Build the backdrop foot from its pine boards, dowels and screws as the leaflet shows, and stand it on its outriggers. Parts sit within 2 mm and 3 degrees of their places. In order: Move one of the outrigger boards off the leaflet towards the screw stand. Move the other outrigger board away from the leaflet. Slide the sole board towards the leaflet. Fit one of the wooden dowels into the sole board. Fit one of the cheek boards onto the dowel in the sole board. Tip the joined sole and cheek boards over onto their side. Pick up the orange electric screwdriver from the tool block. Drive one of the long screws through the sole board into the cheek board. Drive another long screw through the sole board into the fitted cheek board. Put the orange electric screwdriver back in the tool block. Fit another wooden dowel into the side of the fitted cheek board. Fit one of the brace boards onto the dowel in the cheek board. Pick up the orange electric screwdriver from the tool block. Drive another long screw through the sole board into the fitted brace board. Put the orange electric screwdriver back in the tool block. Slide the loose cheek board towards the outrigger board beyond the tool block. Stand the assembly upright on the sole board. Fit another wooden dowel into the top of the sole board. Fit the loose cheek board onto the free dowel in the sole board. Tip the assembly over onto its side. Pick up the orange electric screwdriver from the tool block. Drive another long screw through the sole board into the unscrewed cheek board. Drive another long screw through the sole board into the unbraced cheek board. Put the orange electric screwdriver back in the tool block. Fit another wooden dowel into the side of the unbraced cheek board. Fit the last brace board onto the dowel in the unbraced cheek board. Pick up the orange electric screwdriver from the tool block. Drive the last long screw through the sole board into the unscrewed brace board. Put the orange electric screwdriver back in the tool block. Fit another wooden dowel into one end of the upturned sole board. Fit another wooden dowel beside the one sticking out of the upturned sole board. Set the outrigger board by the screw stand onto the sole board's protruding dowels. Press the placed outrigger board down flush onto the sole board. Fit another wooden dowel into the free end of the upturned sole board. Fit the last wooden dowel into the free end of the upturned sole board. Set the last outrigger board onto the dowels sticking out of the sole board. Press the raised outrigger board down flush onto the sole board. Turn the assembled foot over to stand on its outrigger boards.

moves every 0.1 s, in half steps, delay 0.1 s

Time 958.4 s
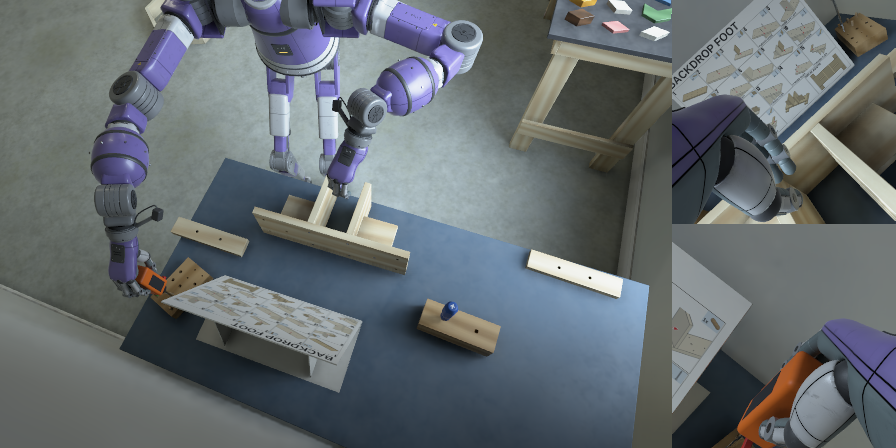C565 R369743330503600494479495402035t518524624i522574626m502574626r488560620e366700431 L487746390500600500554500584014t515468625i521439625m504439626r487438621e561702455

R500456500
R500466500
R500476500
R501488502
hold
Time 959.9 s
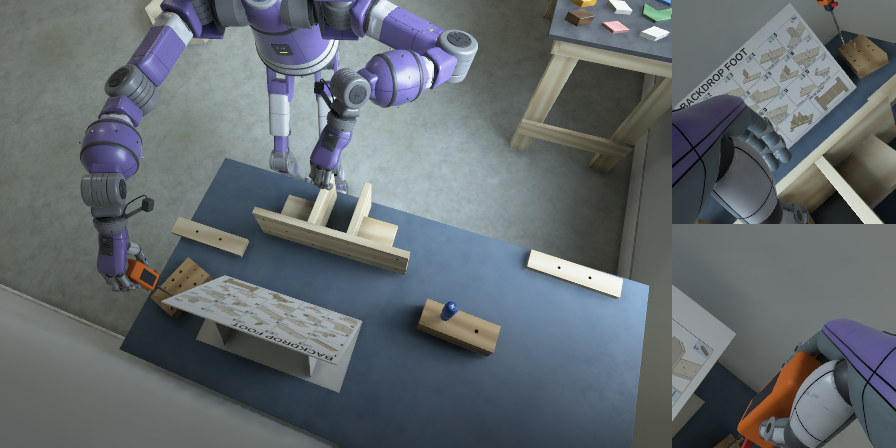C565 R369734330503600494479495402035t518524624i522574626m502574626r488560620e366696431 L474731393500600500552500585044t515482625i521424625m504424626r487423621e554701444

L412508549e450506442
L409510551e440504437
L412510549e430506437
L414510547500498500500
L431512533
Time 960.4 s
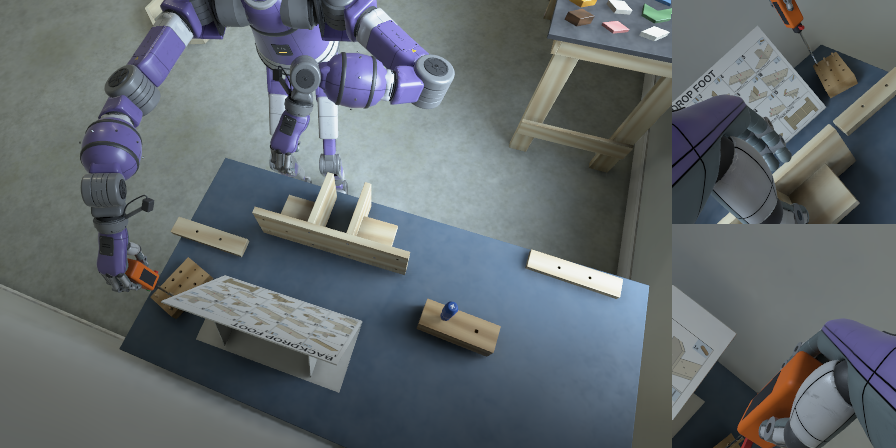C565 R369734330503600494479495402035t518524624i522574626m502574626r488560620e366696431 L452733405500600500551500586044t515482625i521424625m504424626r487423621e541703430

L454518515
L492528481
L528534452
L551540433
L557540427
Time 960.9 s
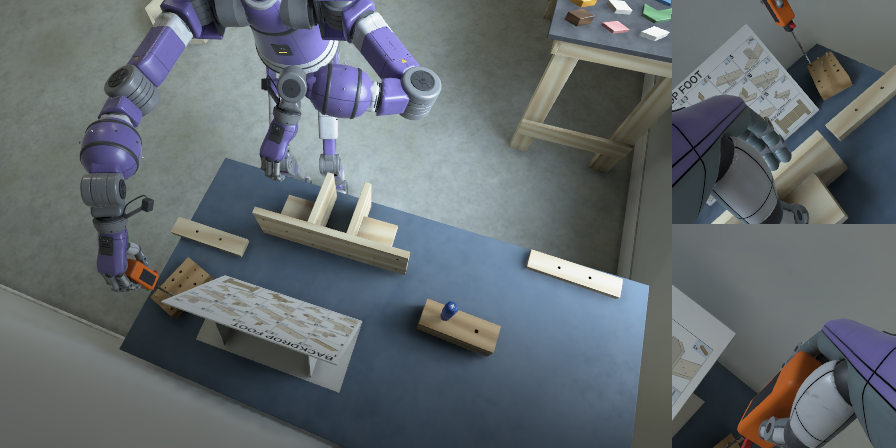C565 R370734330503600494479495402035t518524624i522574626m502574626r488560620e366696431 L450741399500600500550500586044t515482625i521424625m504424626r487423621e537708428

L558538426
L558538429e532502529
L558540426
L560538425
L556538430
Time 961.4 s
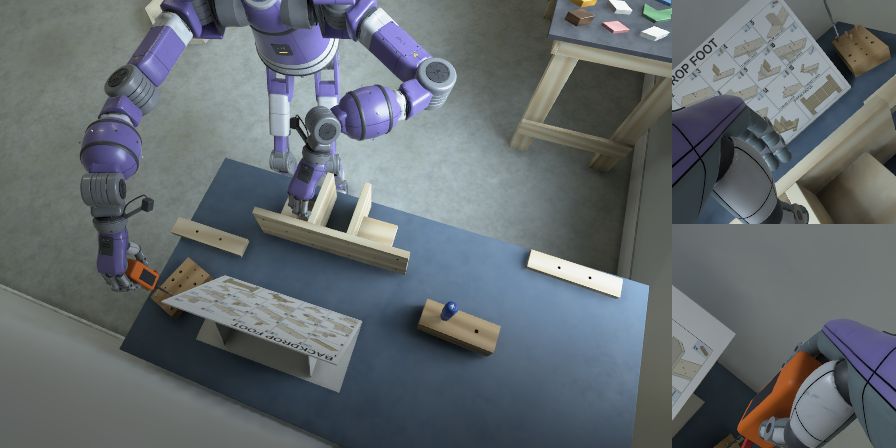C565 R369734330503600494479495402035t518524624i522574626m502574626r488560620e366696431 L466752379500600501550500586044t515482625i521424625m504424626r487423621e545710435

L553536432
L538526452
L526518467
L513508484
hold
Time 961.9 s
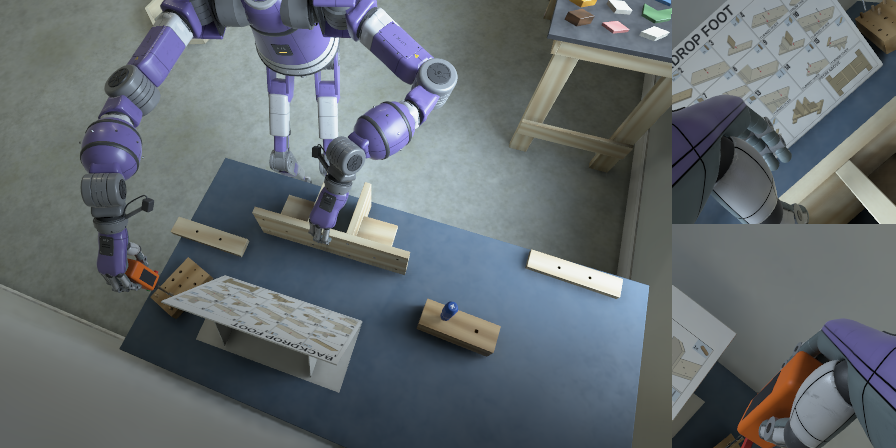C565 R369734330503600494479495402035t518524624i522574626m502574626r488560620e366696431 L475759366500600500550500586044t515482625i521424625m504424626r487423621e545712436

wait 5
L501500502
hold
hold
hold
L500508500
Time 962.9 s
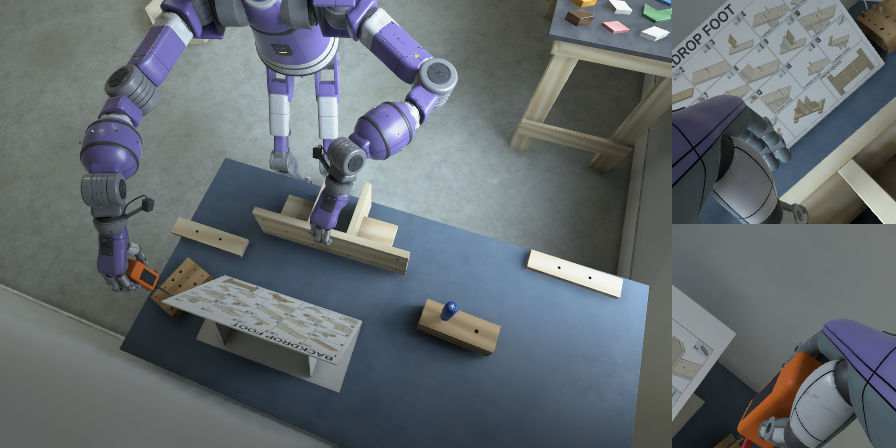C565 R369734330503600494479495402035t518524624i522574626m502574626r488560620e366696431 L475759367500600500550500586044t515482625i521424625m504424626r487423621e545712436

L500520500
L500538500
L501552502
L501558502e497516502
L500558500
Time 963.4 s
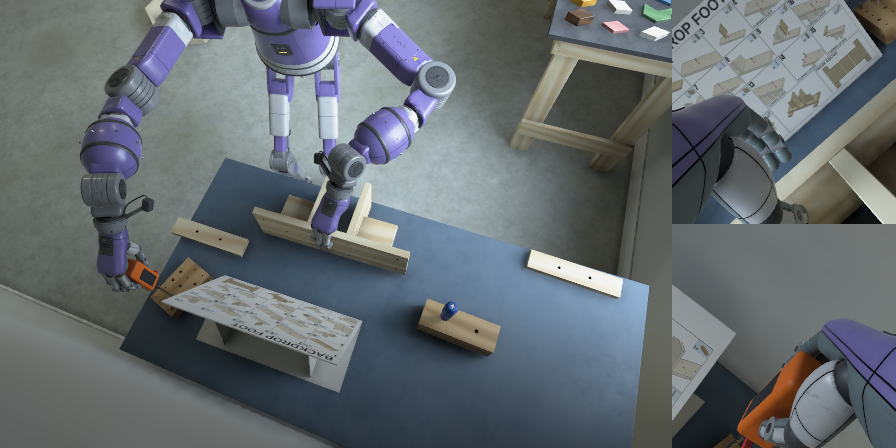C565 R369734330503600494479495402035t518524624i522574626m502574626r488560620e366696431 L475766367500600500550500586044t515482625i521424625m504424626r487423621e545715437

L500552500
L500544500
L500528500
L501514502
L501506502
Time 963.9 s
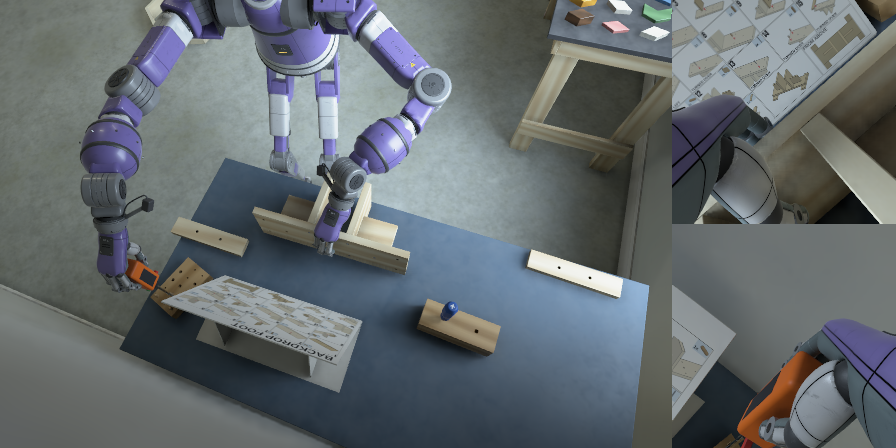C565 R369734330503600494479495402035t518524624i522574626m502574626r488560620e366696431 L475780366500600500550500586044t515482625i521424625m504424626r487423621e543719437

L500502500
hold
hold
Lt500495500i500503500m500504500r500503500
Lt500493500i500505500m500506500r500505500
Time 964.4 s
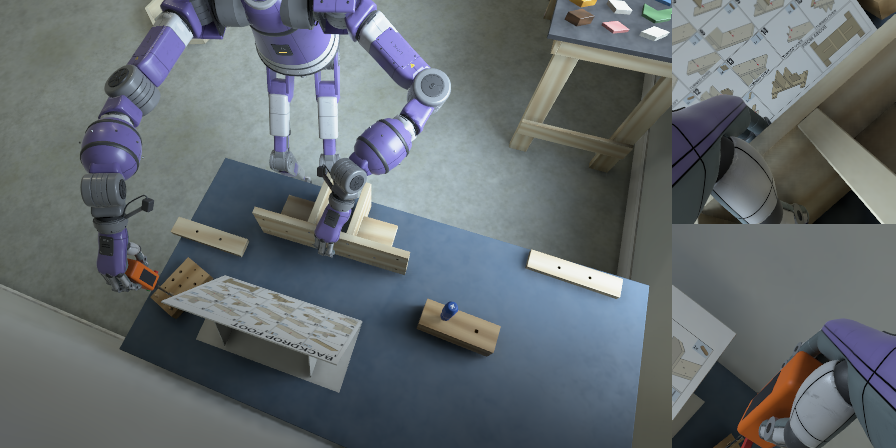C565 R369734330503600494479495402035t518524624i522574626m502574626r488560620e366696431 L475780366500600500550500586044t515482625i521424625m504424626r487423621e543720437

hold
Lt500495500i500505500m500506500r500505500
Lt500495500i500505500m500506500r500505500
Lt500495500i500505500m500506500r500505500
Lt500495500i500505500m500506500r500505500
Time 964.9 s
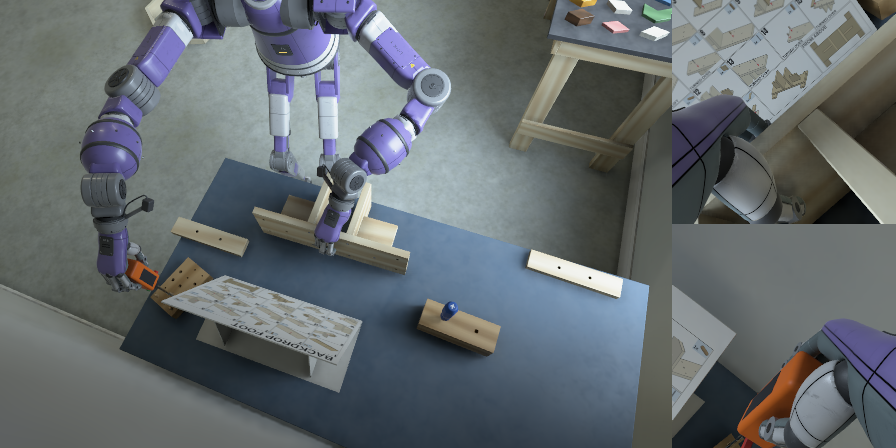C565 R369734330503600494479495402035t518524624i522574626m502574626r488560620e366696431 L475780366500600500550500586027t515474625i521431625m504432626r487430621e543719437

Lt500495500i500505500m500506500r500505500
Lt500496500i500505500m500506500r500505500
Lt500495500i500503500m500506500r500505500
Lt501489497i500506498m500504498r500506500
Lt503469486i499517493m500509495
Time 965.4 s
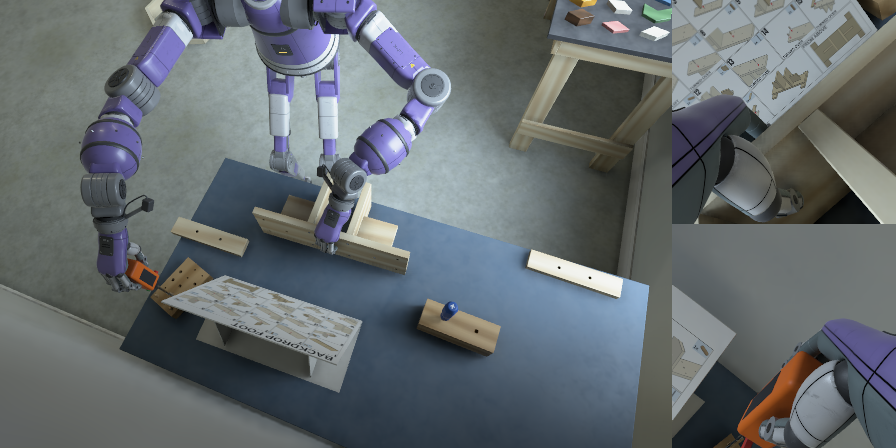C565 R369734330503600494479495402035t518524624i522574626m502574626r488560620e366696431 L475780366500600500550500586016t515469625i521436626m504440627r487438621e543719437

Lt507453471i499527487m500515491
Lt508451467i499530485m501517491r501508497
Lt507451468i499531485m501518491
Lt507452468r501508497
hold
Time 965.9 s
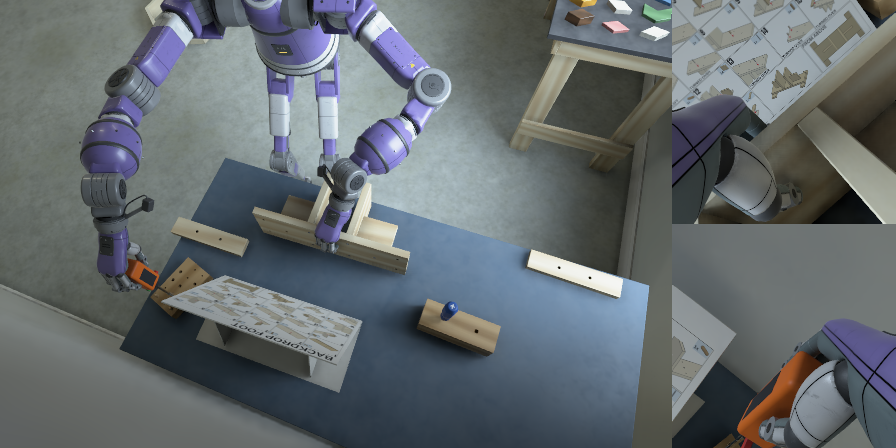C565 R370734330503600494479495402035t518524624i522574626m502574626r488560620e366696431 L475780367500600500550500586012t516466624i521437625m503440625r487443621e543720437

hold
L498488501
L498474501
L500452500492500503500
L502434503485500506500
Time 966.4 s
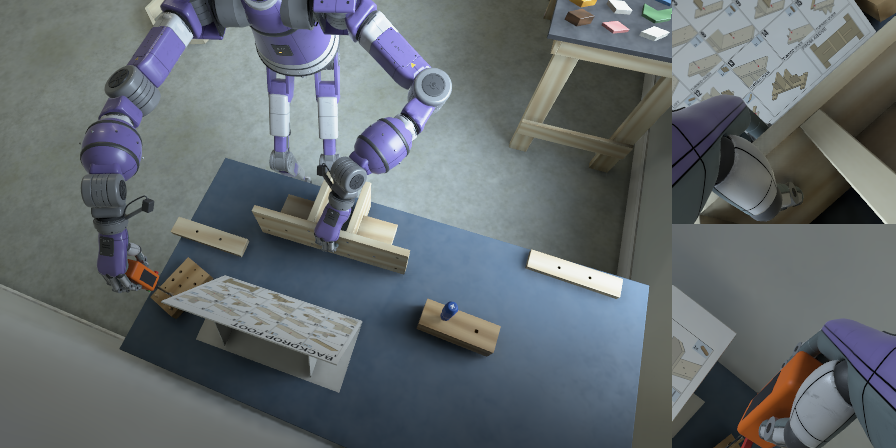C565 R369734330503600494479495402035t518524624i522574626m502574626r488560620e366696431 L475778367500600500551500586012t517466624i522438625m501441625r487443621e543719437

L502422511472500509500
L505424514463500513500t504450467
L507434517460500516500
L506450520460500516500
L506458523457500515500
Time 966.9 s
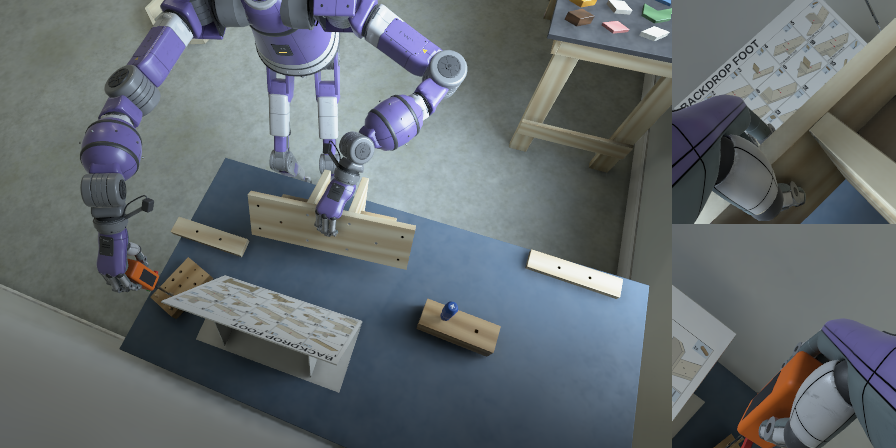C565 R370734330503600494479495402035t518524624i522574626m502574626r488560620e366696431 L476760368488594468548533581012t518467625i521438625m502443624r488446620e553716447

L505464525455502516500
L507468527456502518500
L508470529458502517500e511530555
L508476529457500515500t502449466r500503499e506538554
L508484529459500514500e495552557
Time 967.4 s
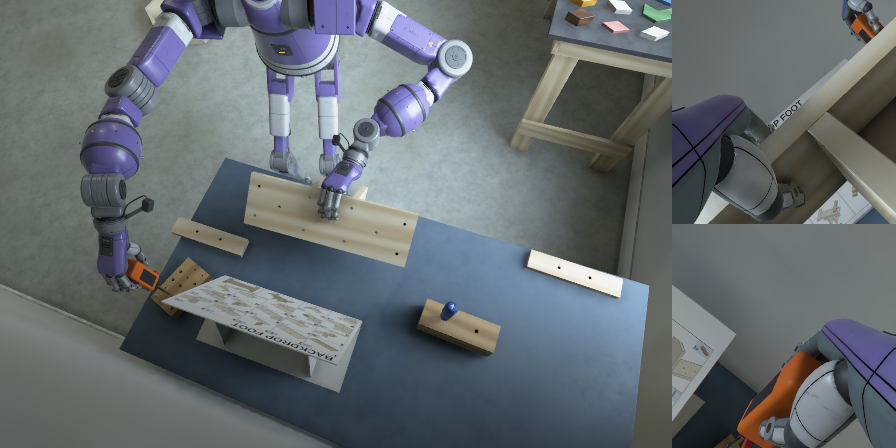C565 R370734330503600494479495402035t518524624i522574626m502574626r488560620e366696431 L477752374473570434540570559012t518468625i521439625m502443624r488446620e559723463

L508490529461502514500
L511492526463500513500
L514496524462498512500e476552550
L514502531459498514500e484530530
L510506539457500515500
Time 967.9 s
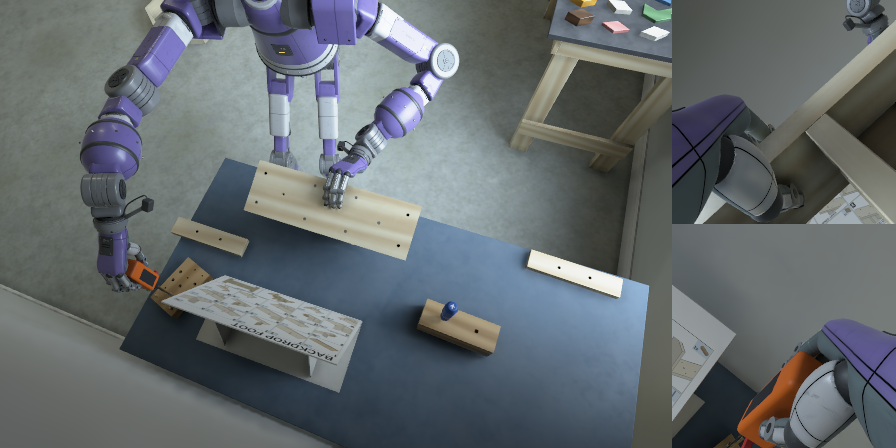C565 R369734330503600494479495402035t518524624i522574626m502574626r488560620e366696431 L480751381466538414529591529012t517469625i521440625m502443624r487446621e555739480

L509512545457502515500
L509512545459502514500t503448466i498527486m503514493
L508512536467502513500
L505504521478502508500
L501496509
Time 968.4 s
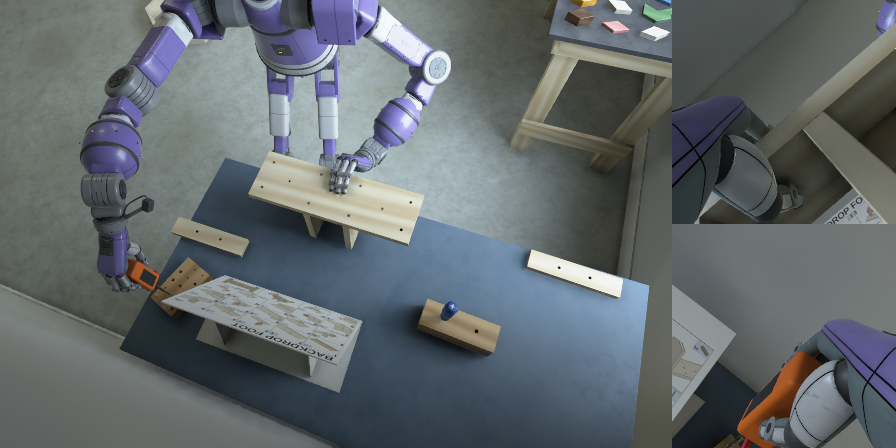C565 R370734330503600494479495402035t518524624i522574626m502574626r488560620e366696431 L482755391462502408516599495012t516468625i521440625m503443625r487445621e551746483

hold
hold
hold
hold
Lt502449466r501505498
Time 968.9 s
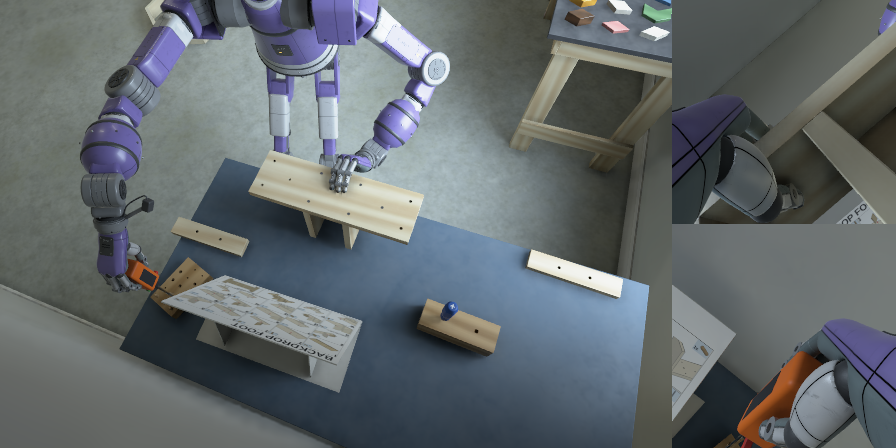C565 R369734330503600494479495402035t518524624i522574626m502574626r488560620e366696431 L482755391462501408516598495012t516468624i521440625m503443625r487445621e550746483

hold
L499494503496500501500
hold
L501494502
hold
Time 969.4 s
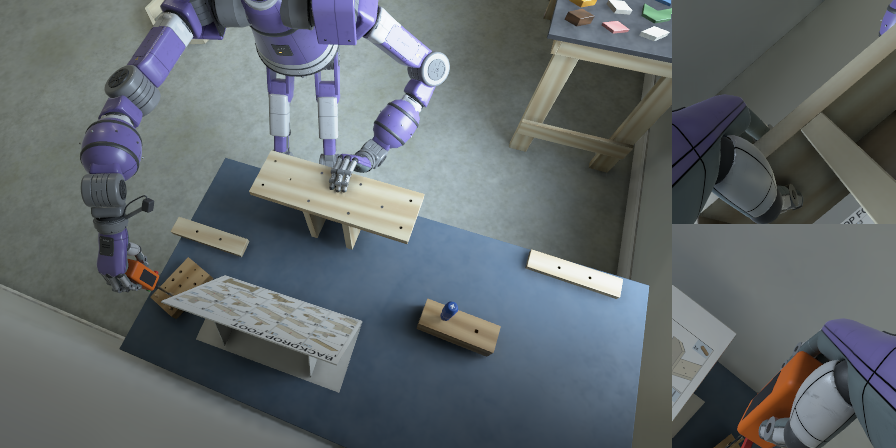C565 R370734330503600494479495402035t518524624i522574626m502574626r488560620e366696431 L482755392462500408516598493012t515469624i521440625m503443625r487445621e550746482

hold
hold
hold
L498498501501500502500
L498504501502500503500
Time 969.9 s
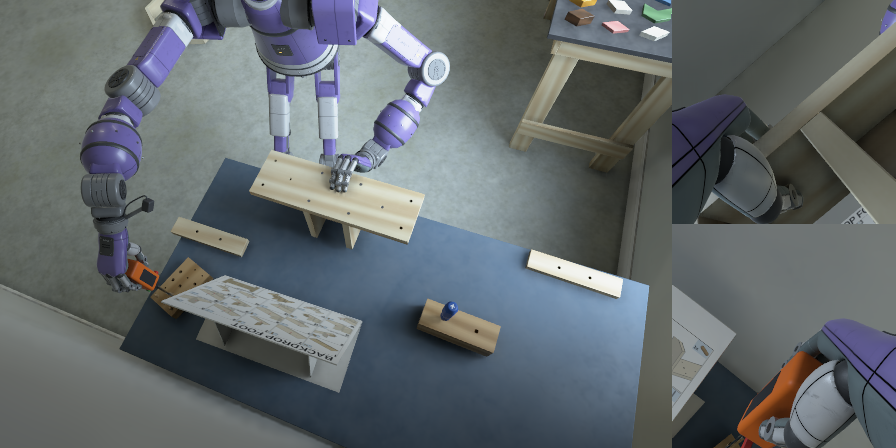C565 R370734330503600494479495402035t518524624i522574626m502574626r488560620e366696431 L483755392462500407516598493012t515468624i521440625m503443625r487445621e550746482

L499508503502500503500
L501510502
L501508502500500500500
L500504500
hold
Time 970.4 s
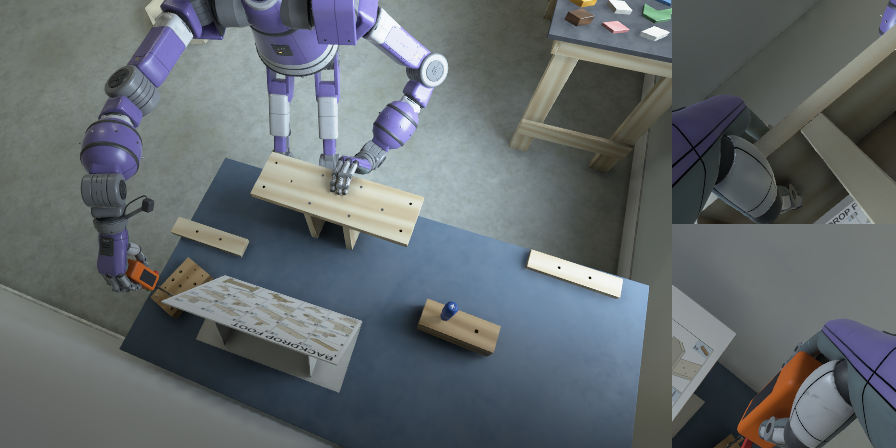C565 R370734330503600494479495402035t518524624i522574626m502574626r488560620e366696431 L483758392462502408515599496012t515469624i521440625m503443625r487445621e549747483

hold
L499496503
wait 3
Lt502449467r501506497
L499498503
hold
hold
R507484507500498500500
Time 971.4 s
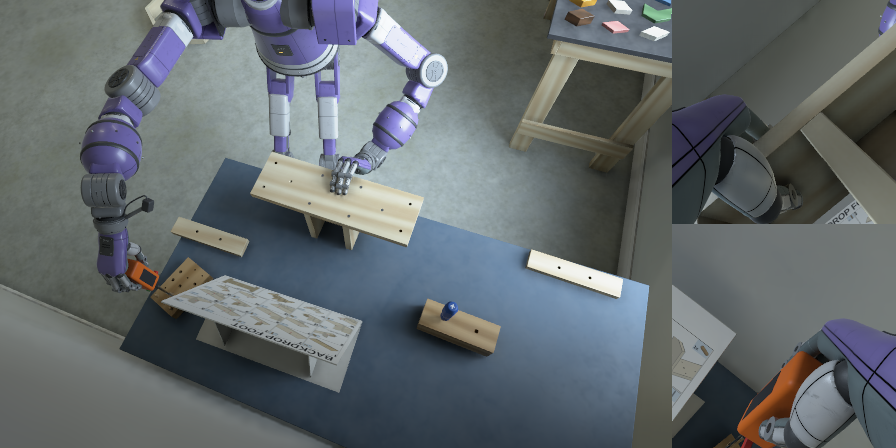C565 R369734330503600494479495402035t518524624i522574626m502574626r488560620e366696431 L482758392462502408514599496012t515468624i521440625m503442625r487444621e549748483

R516466516
R527444525500494500500
R535428534500492500500e471472515
R543414538500490500500e475466517
R544414540500490500500e484462511
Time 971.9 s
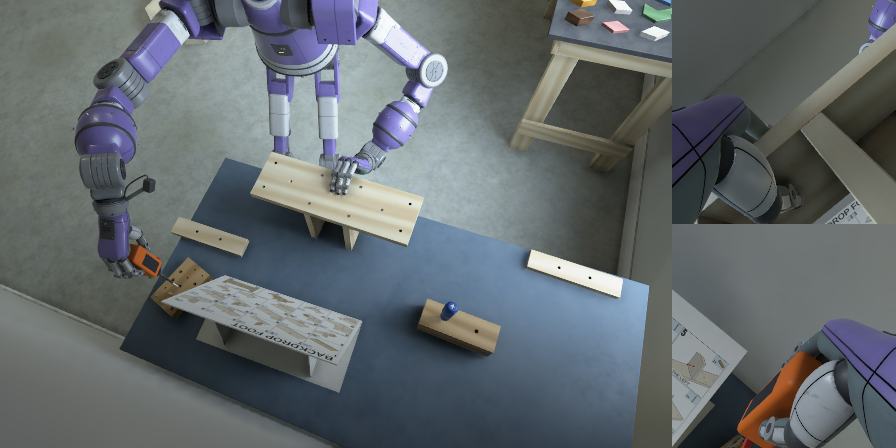C565 R377719337503600494485494401035t518524624i522574626m502574626r488560620e360691434 L482758392462502408514599496012t515468624i521440625m503442625r487444621e549747483

R544414540500490500500
R544414540500490500500
R544412540502490499500
R547414540502490499500
R551428542500490500500
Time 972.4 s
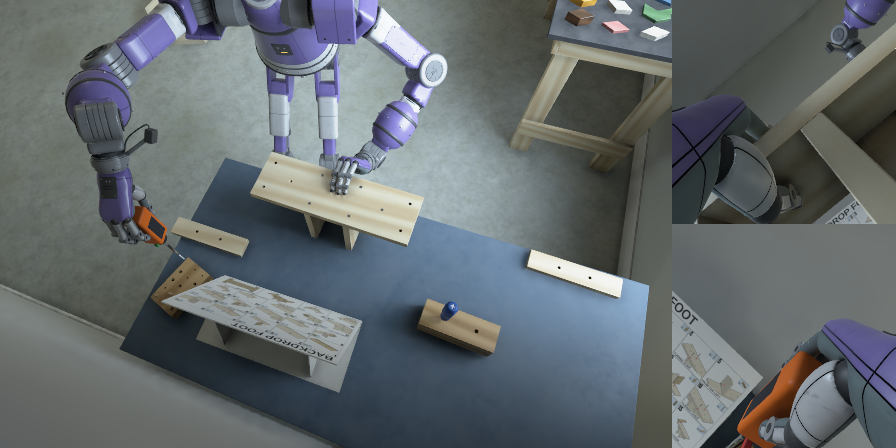C565 R390696347504600495494495400035t518524624i522574626m502573626r488560620e359681436 L482758392462502408514599496012t515468624i521440625m503442625r487444621e549747483

R556442549500488500500
R563466556500486500500e492482510
R572482562500484500500
R575494567502484499500
R577498566502484499500
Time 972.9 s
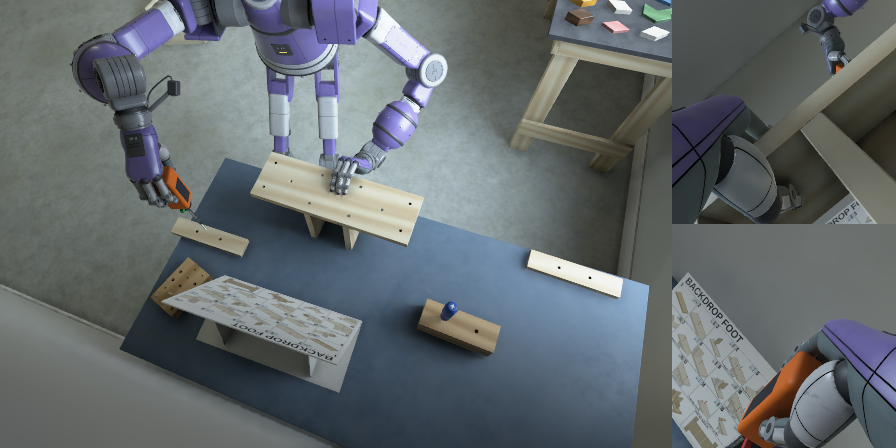C565 R409687363504600495507494400035t518524624i522574626m502573626r488560620e358677437 L482758392462502408514599496012t515468624i521440625m503442625r487444621e549747483

R577500566500484500500
R579498569500482500500
R578500568502482499500
R576504564502484499500e517494493
R577510566500484500500e519494492
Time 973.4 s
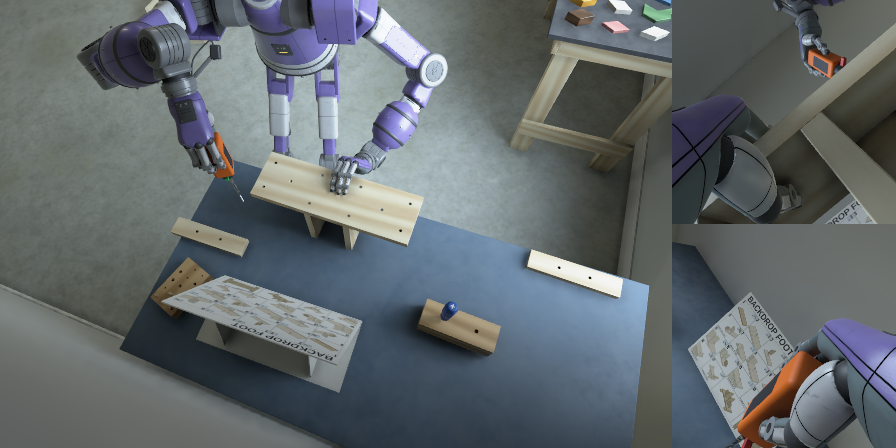C565 R430688381505600495523494403035t518524624i522574626m502573626r488560620e361677436 L482758392462502408514599496012t515468624i521440625m503442625r487444621e549748483

R575516567500484500500e524500489
R574522565502484499500e525504487
R568526560503484501500
R557528551500488500500
R542534536500492500500
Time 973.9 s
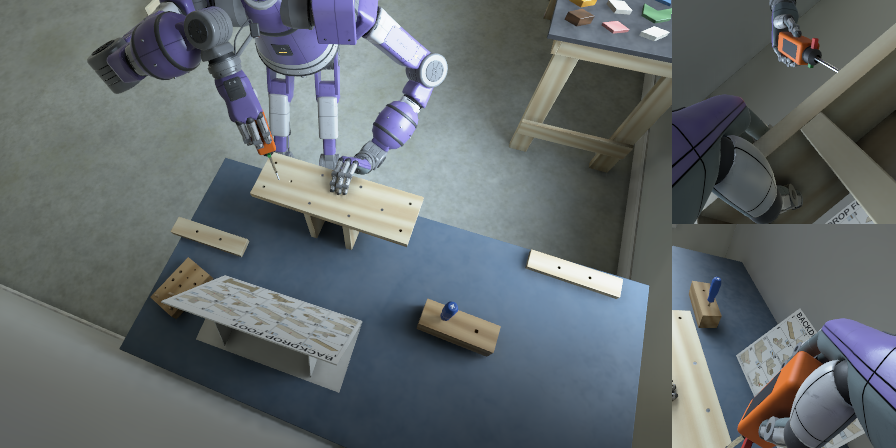C565 R449695398505600496536494407035t518524624i522574626m502573626r488560620e368678432 L482758392462502408514599496012t515468624i521440625m503442625r487444621e549748483

R522534519
R507530507500498500500
R499520503
R498508501
R500502500
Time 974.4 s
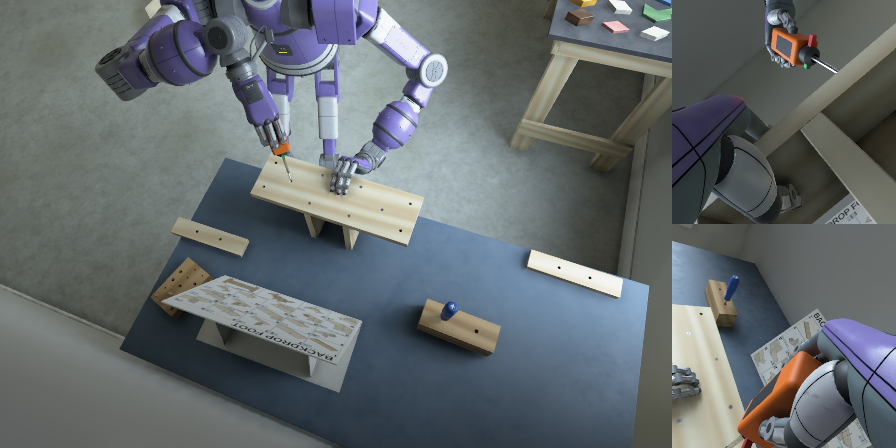C565 R452702400505600496538494408035t518524624i522574626m502573626r488560620e369682431 L482758392462502408514599496012t515468624i521440625m503442625r487444621e549748483

hold
hold
E502498
E519489
E548472
E582452
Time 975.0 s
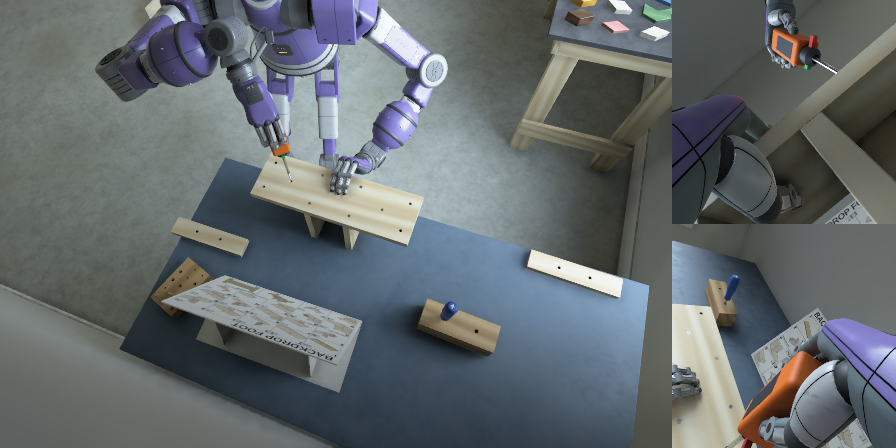C565 R452703400505600496538495408035t518524624i522574626m502573626r488560620e369682431 L482758392462502408514599496012t515468624i521440625m503442625r487444621e549748483

E607437
E616432
E606437
E578454
hold
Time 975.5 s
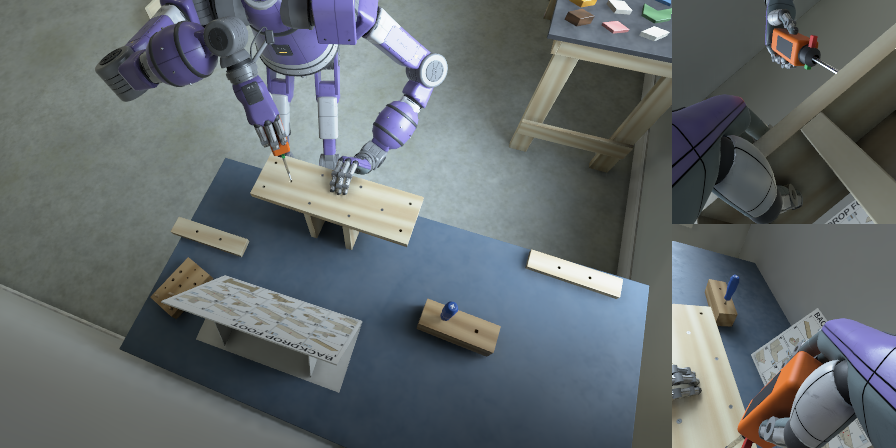C565 R452703400505600496538495408035t518524624i522574626m502573626r488560620e369682431 L482758392462502408514599496012t515468624i521440625m503442625r487444621e549748483

hold
hold
hold
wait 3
R498498502
R498500502
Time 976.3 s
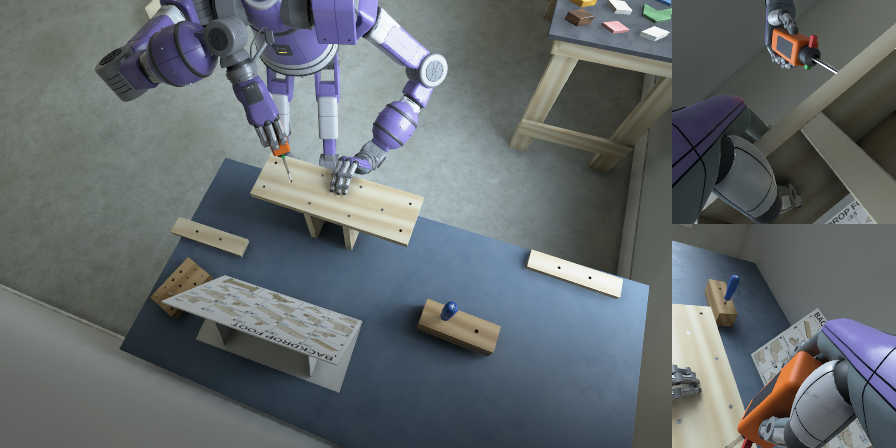C565 R452703400505600496538495408035t518524624i522574626m502573626r488560620e369682431 L482758392462502408514599496012t515468624i521440625m503442625r487444621e549748483

R498502504
R498502504
R498500504
R500500504
hold
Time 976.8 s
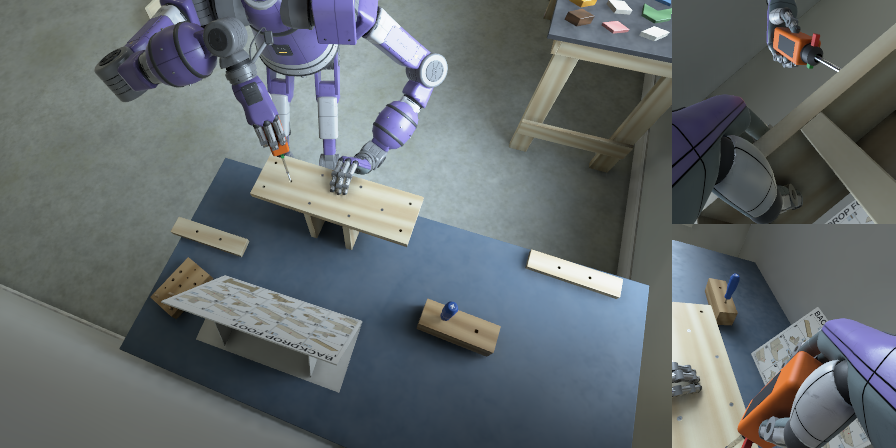C565 R452703401505600496538495408035t518524624i522574626m502573626r488560620e369683431 L482758392462502408514599496012t515468624i521440625m503442625r487444621e549748483

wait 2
R500500500
R498502500
R498504500
R500506500
R500506502
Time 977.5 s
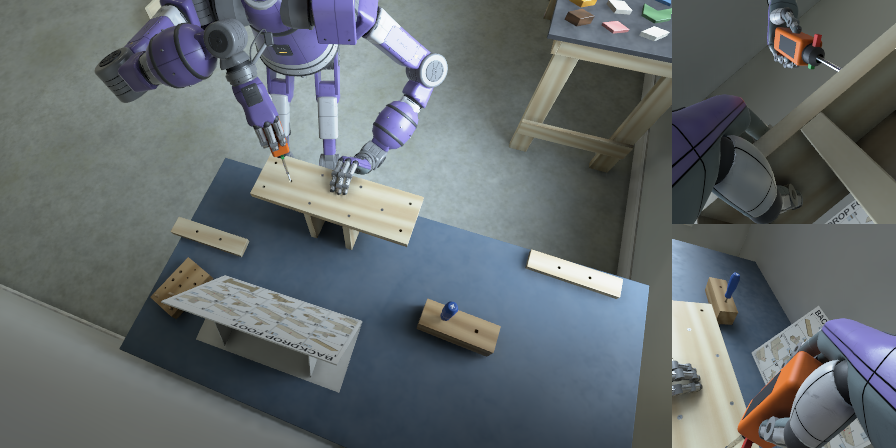C565 R452705401505600496538495408035t518524624i522574626m502573626r488560620e368684431 L482758392462502408514599496012t515468624i521440625m503442625r487444621e549748483

R500504502
hold
hold
hold
R500500500
R500506500
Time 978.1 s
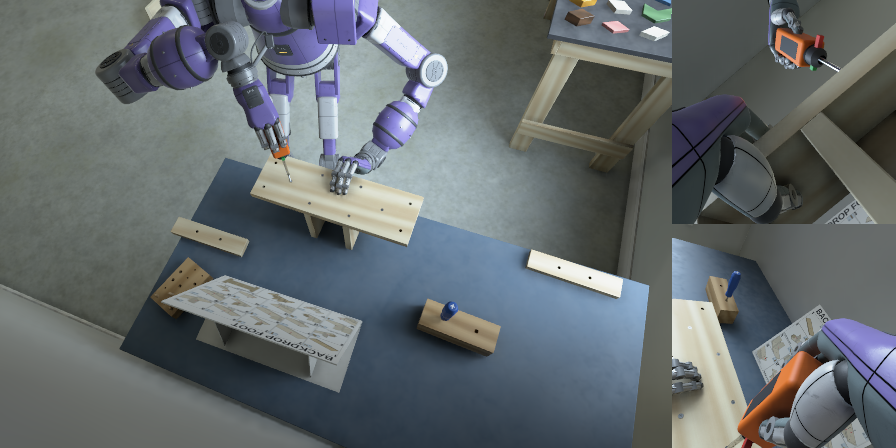C565 R452706401505600496538495408035t518524624i522574626m502573626r488560620e368684431 L482758392462502408514599496012t515468624i521440625m503442625r487444621e549748483

R500512502 Lt502449467m502516491r501507497
R500516502
R500518502 L502498500500496500500
R500518500 L502498498500492500500
R500516500 L504500498500490500500
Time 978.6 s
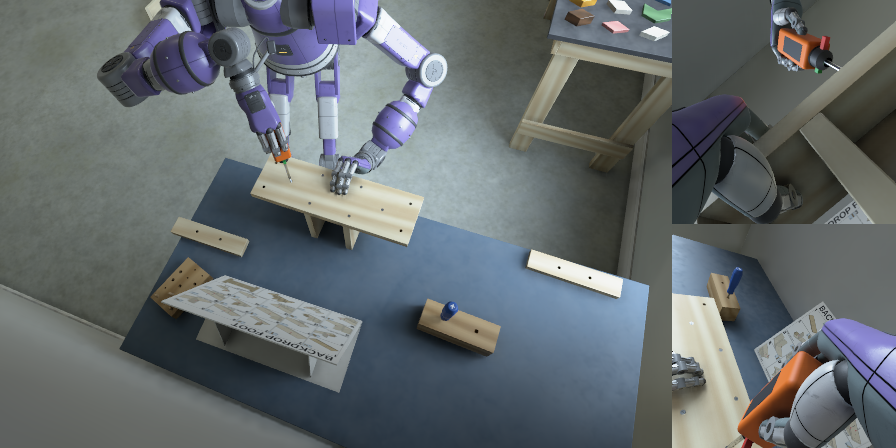C565 R452710401505600496538494408035t518524624i522574626m502573626r488560619e368687431 L482758392464502407514599497012t515468624i521440625m502442625r487444621e549748483

R500520502 L506500499498490500500
R500522500 L506500497498492500500
R500524500 L506500497500494500500
R500526500504500502500
hold
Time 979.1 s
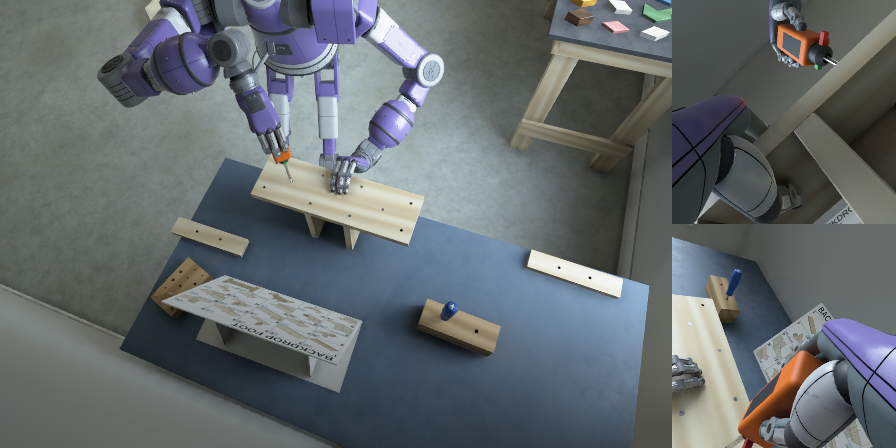C565 R452711401506600495539493408035t518524624i522574626m503574626r488560619e367688431 L483758392469502405515599497012t515468624i521440625m502442625r487444621e547750484

R502526498
hold
R500526500
R500526500e494506501
R500526500
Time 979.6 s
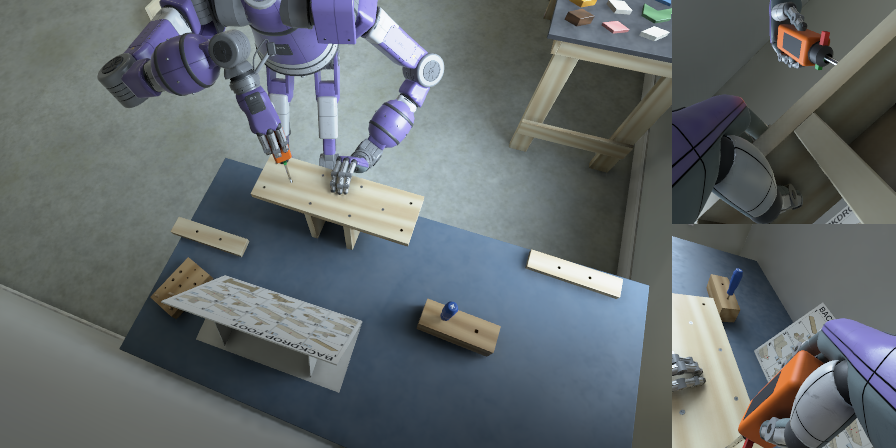C565 R452711401506600495539493408035t517524624i522574626m503574626r487561619e367688431 L483758392469502405515599497012t515468624i521440625m502442625r487444621e547750485

hold
R500526500
R500526500
R500526500
R502526500
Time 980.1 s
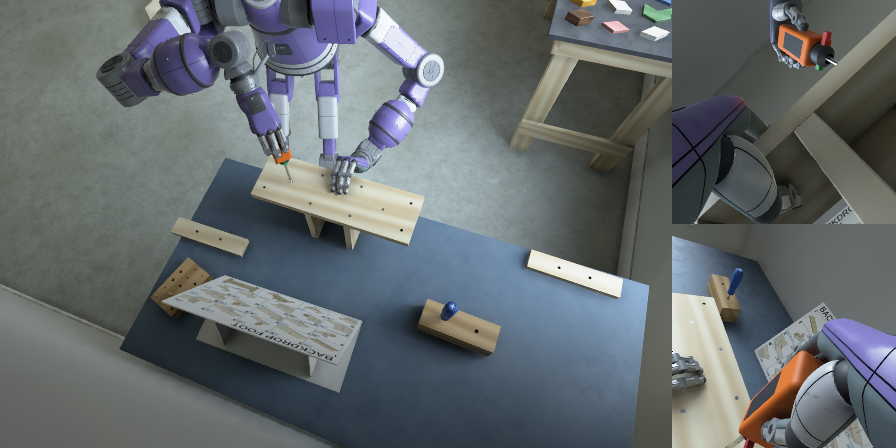C565 R452711401506600495539493408035t516524624i523574626m503574626r487562620e367687431 L483758392469502405515599497012t515468624i521440625m502442625r487444621e547749484

R502528500
hold
hold
R500528498
hold
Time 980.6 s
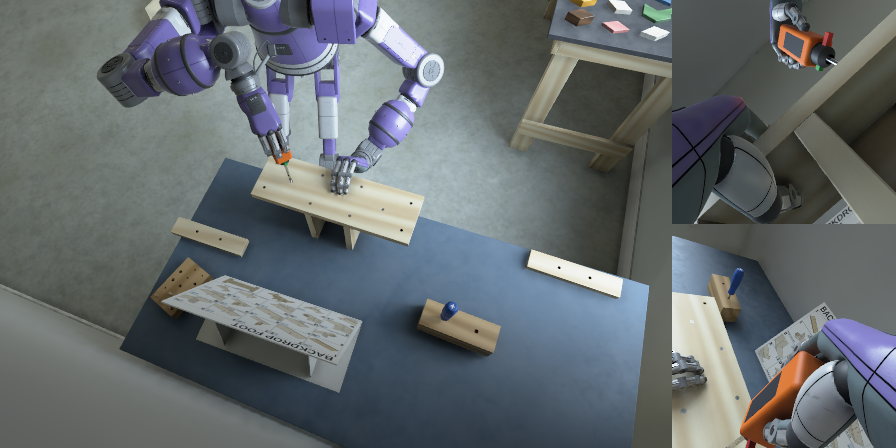C565 R452712401506600495539493408035t514524624i523573626m503575626r487563620e367688431 L483758392469502405515599497012t515468624i521440625m502442625r487444621e547749484

hold
R500526500
R500526500
hold
hold
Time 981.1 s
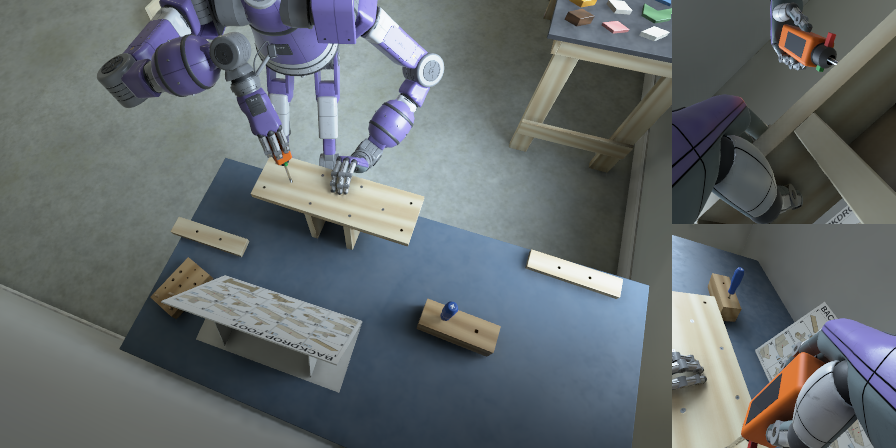C565 R452712401506600495539493408035t511524623i523573626m503576626r487564620e367688431 L483758392469502405515599497012t515468624i521440625m502442625r487444621e547749485

R500524500
hold
hold
R500524500
R500524500
